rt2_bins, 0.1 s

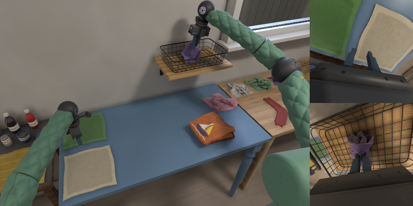R 994 -257 1207, 8 17 -98, -6 -98 -18, 8. L 821 500 892, 0 0 -100, -100 -9 0, 34. Base. Camera 24 387 1714, 72 -29 -64, -38 -93 -1

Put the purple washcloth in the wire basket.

0 128 122 124 128 128 128 244 128 128 128 128 128 128 175 128 128 128
